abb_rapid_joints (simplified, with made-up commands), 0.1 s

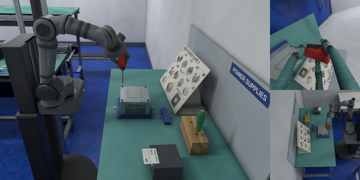R joints 91 -87 0 106 32 86 -62, 388 58 276, 21 79 -58, -36 61 70, 59. Torso joints 660. Base. Camera 400 -1067 688, 5 87 -48, 100 -4 3
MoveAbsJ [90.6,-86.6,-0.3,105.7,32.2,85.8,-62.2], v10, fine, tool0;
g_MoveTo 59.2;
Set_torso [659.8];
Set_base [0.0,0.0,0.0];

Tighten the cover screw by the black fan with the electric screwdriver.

MoveAbsJ [90.7,-87.3,-0.6,106.8,32.7,84.1,-61.6], v50, fine, tool0;
g_MoveTo 49.8;
Set_base [-0.1,0.0,0.0];
